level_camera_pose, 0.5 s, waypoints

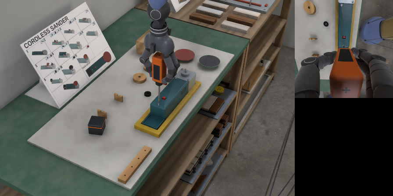R 39 931 1276, 2 100 0, 86 -2 -51, 35, tips 0 -28 176, 15 29 178, -15 30 177. Base. Camera 1158, 0 63 77, 100 0 0
R510733569502600500586498449035t500500500i500500500m500500500 B500500500

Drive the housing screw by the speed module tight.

R510734569502600500587499450020t500533486i500471490m500472491
